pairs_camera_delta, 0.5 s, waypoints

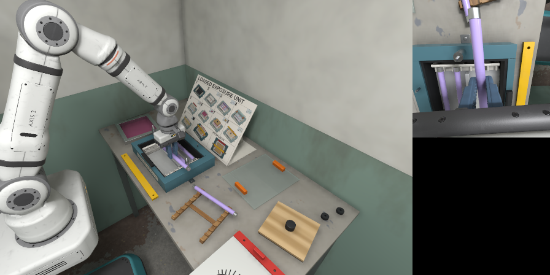R -134 66 908, 2 79 61, -75 41 -52, 15. Base. Camera 735, -1 -79 -61

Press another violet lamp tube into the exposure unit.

position x=-55 y=-70 z=+66 rotation rx=+0.3 ry=+2.6 rz=+2.2 grip=-15 | base forward=+0 left=+0 turn_left=+0.0
